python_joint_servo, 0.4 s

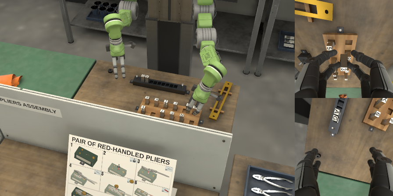R joints -3 -58 88 88 115 157 99, 349 -173 157, 2 5 -100, 96 28 4, 126, tips 18 -74 147, 18 74 147, -18 74 147, -18 -74 147. L joints 13 -8 67 48 142 143 -68, 508 217 105, -2 -31 -95, 100 -8 1, 34, tips 18 25 146, 18 -25 146, -18 -13 148, -18 14 147. Torso joints 749. Base. Camera 1652 297 1330, -68 -17 -71, -22 97 -3
right.servo_j([-0.044, -1.006, 1.533, 1.529, 2.004, 2.746, 1.733])
right.gripper.move(0.126)
right.move_thumb(0.018, -0.074, 0.147)
right.move_index(0.018, 0.074, 0.147)
right.move_middle(-0.018, 0.074, 0.147)
right.move_ring(-0.018, -0.074, 0.147)
left.servo_j([0.220, -0.146, 1.167, 0.842, 2.478, 2.505, -1.185])
left.gripper.move(0.034)
left.move_thumb(0.018, 0.025, 0.146)
left.move_index(0.018, -0.025, 0.146)
left.move_middle(-0.018, -0.013, 0.148)
left.move_ring(-0.018, 0.014, 0.147)
torso.move(0.749)
base.move(0.000, 0.000, 0.000)

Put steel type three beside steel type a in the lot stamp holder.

right.servo_j([-0.044, -1.003, 1.532, 1.527, 2.005, 2.746, 1.733])
left.servo_j([0.069, -0.488, 1.292, 1.128, 2.450, 2.564, -1.060])
left.move_index(0.018, -0.025, 0.147)
left.move_middle(-0.018, 0.005, 0.140)
left.move_ring(-0.018, -0.003, 0.140)
